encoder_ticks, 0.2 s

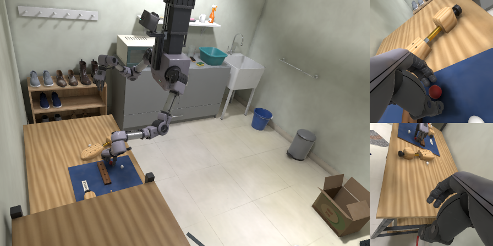R joints 10 38 132 69 -95 -21, 420 -270 222, 0 0 -100, 50 86 0, 46, tips 15 16 124, 23 78 125, 5 78 125, -11 41 66, -27 38 60. L joints 26 26 71 60 -93 -79, 522 376 33, 0 0 -100, -26 96 0, 38, tips 15 -20 125, 23 -73 126, 5 -74 125, -11 -40 66, -27 -38 59. Torso joints 507. Base. Camera 877 1581 1200, -49 -69 -54, -86 47 18
2157,2483,3544,2830,962,1808,46,15,16,124,23,78,125,5,78,125,-11,41,66,-27,38,60,2349,2341,2852,2729,993,1146,38,15,-20,125,23,-73,126,5,-74,125,-11,-40,66,-27,-38,59,507,0,0,2048

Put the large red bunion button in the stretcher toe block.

2156,2483,3544,2830,962,1808,46,15,16,124,23,77,125,5,78,125,-12,40,66,-27,38,60,2348,2341,2853,2729,992,1147,29,15,-26,125,22,-66,125,5,-69,125,-11,-40,66,-27,-38,59,507,0,0,2048
